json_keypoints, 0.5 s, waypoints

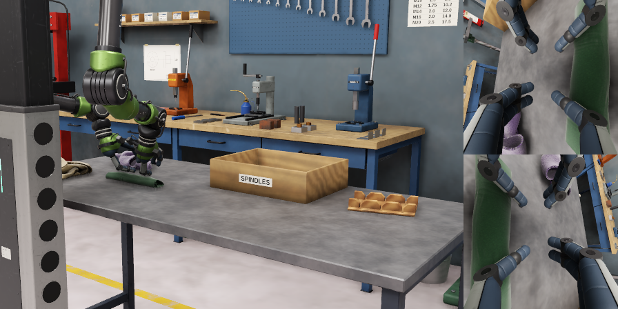R 386 -40 56, 63 41 -66, 72 -1 69, 28, tips 0 -26 146, 12 19 146, -12 19 147. L 387 50 55, 62 -43 -66, -72 1 -69, 28, tips 0 25 147, 12 -19 147, -12 -19 147. Base. Camera -1076 -1496 458, 79 59 -17, 60 -80 0
{"right": {"points": [309.8, -89.6, 134.4, 368.3, -39.8, 39.2, 402.8, -40.1, 72.2], "thumb": [0.0, -25.5, 146.0], "index": [11.5, 19.4, 146.4], "middle": [-11.5, 19.3, 146.6]}, "left": {"points": [312.7, 101.5, 134.2, 369.9, 50.2, 39.1, 404.4, 49.9, 71.9], "thumb": [0.0, 25.5, 146.6], "index": [11.5, -19.2, 146.8], "middle": [-11.5, -19.3, 146.7]}, "base": [0.0, 0.0, 0.000]}

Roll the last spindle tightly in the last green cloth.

{"right": {"points": [274.9, -89.1, 143.0, 335.6, -39.2, 49.8, 366.6, -39.5, 79.8], "thumb": [0.0, -20.4, 145.4], "index": [11.5, 19.7, 146.5], "middle": [-11.5, 19.6, 147.0]}, "left": {"points": [277.9, 102.2, 142.9, 337.3, 50.7, 49.8, 368.3, 50.4, 79.7], "thumb": [0.0, 21.5, 145.6], "index": [11.5, -19.5, 146.9], "middle": [-11.5, -19.5, 147.0]}, "base": [0.1, 0.1, 0.000]}
